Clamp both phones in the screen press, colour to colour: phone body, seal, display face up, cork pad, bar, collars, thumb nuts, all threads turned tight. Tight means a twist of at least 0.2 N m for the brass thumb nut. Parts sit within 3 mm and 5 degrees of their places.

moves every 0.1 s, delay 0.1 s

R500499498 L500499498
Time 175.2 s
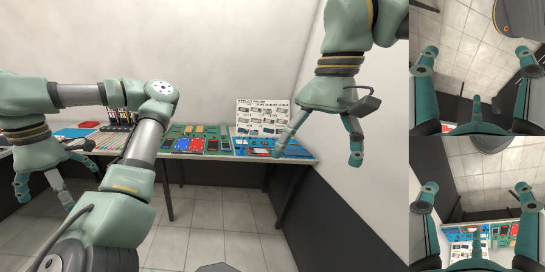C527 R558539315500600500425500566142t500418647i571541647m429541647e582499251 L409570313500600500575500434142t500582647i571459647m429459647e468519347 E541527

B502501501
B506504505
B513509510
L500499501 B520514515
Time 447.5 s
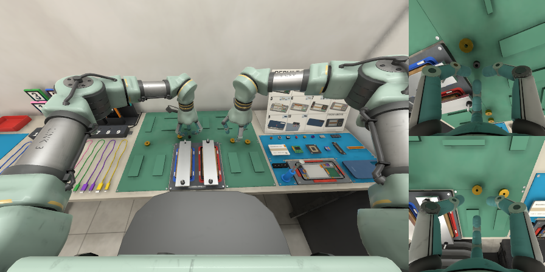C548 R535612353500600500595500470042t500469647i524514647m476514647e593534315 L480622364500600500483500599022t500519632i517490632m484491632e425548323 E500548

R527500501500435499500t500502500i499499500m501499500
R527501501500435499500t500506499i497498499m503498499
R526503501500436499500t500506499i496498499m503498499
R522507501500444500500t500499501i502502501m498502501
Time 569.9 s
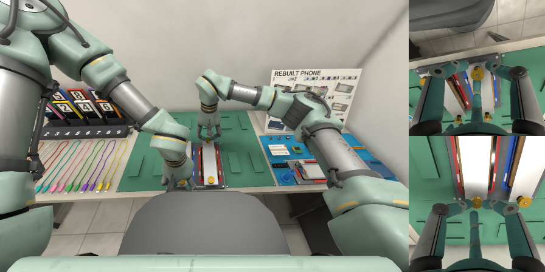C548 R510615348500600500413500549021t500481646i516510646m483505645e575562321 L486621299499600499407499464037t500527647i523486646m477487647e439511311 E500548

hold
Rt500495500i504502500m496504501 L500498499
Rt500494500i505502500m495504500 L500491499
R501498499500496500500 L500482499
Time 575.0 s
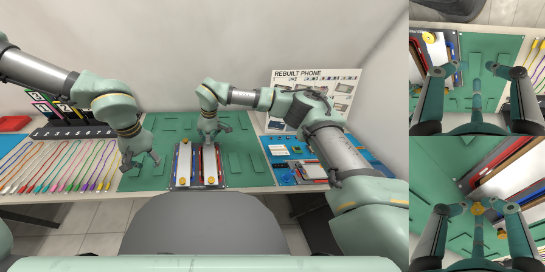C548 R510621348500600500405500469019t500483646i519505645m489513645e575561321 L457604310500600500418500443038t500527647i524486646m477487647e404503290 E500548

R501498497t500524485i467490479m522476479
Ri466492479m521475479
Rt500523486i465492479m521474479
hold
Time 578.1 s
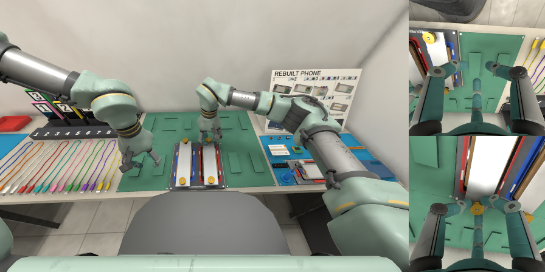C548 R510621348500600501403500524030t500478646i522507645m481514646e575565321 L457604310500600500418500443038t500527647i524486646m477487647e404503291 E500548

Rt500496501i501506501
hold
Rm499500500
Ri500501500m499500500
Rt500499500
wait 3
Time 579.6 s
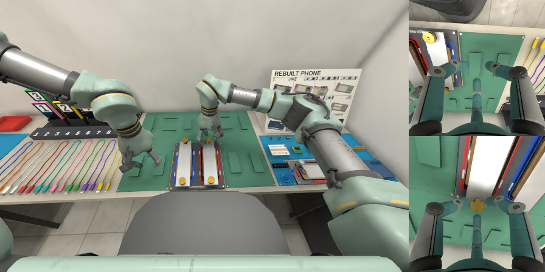C548 R511616348500600501403500524038t500473647i524514646m477514647e576560321 L457604310500600500418500443038t500527647i524486646m477487647e404503291 E500548

R541468494
R557476492
R565482490
R569487490499500500500
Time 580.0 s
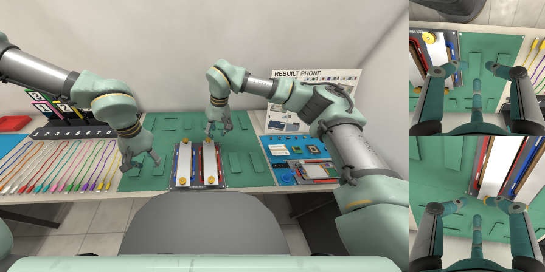C548 R523606346500600501403500524038t500473647i524514646m477514647e590554318 L457604310500600500418500443038t500527647i524486646m477487647e404503291 E500548

R567489490
R559491491
R549493492
R534495494
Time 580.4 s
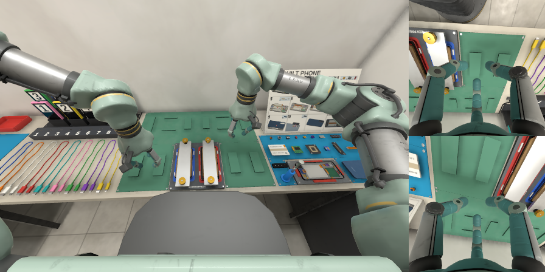C548 R544603343500600500403500524038t500473647i524514646m477514647e607552310 L457604310500600500418500443038t500527647i524486646m477487647e404503291 E500548

R522496496
R511498497
hold
hold
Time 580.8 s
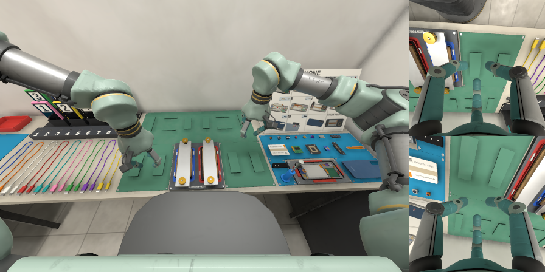C548 R551602343500600500403500524038t500473647i524514646m477514647e611552307 L457604310500600500418500443038t500527647i524486646m477487647e404503291 E500548

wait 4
R499498500
hold
hold
hold
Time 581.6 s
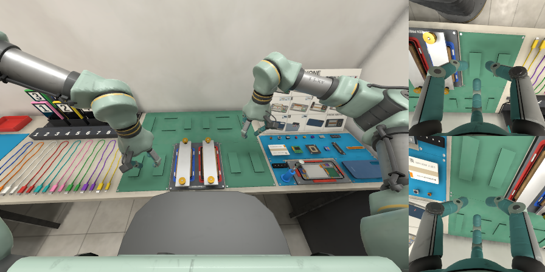C548 R551602343500600500403500524038t500473647i524514646m477514647e611551307 L457604310499600500418500443038t500527647i524486646m477487647e404503291 E500548

R500499498
hold
hold
R500499499
hold
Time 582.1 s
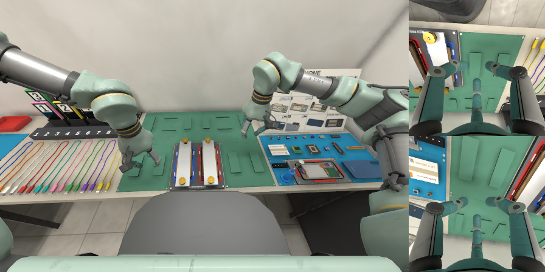C548 R551602342500600500403500524038t500473647i524514646m477514647e611552307 L457604310499600500418500443038t500527647i524486646m477487647e404503291 E500548

hold
hold
hold
hold
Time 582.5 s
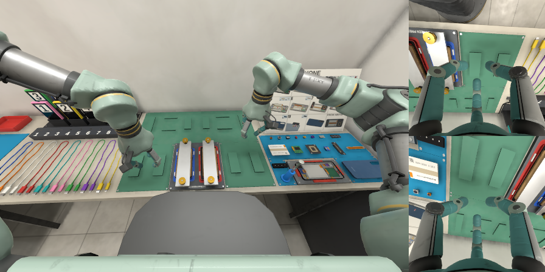C548 R551602343500600500403500524038t500473647i524514646m477514647e611552307 L457604310499600500418500443038t500527647i524486646m477487647e404503291 E500548

hold
hold
hold
hold
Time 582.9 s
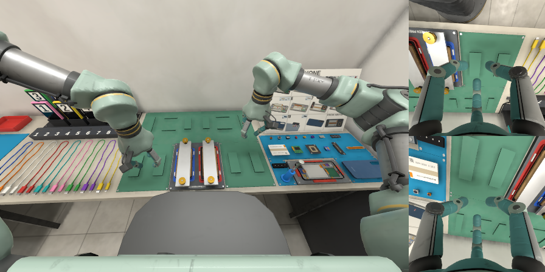C548 R551602343500600500403500524038t500473647i524514646m477514647e611552307 L457604310499600500418500443038t500527647i524486646m477487647e404503291 E500548

done
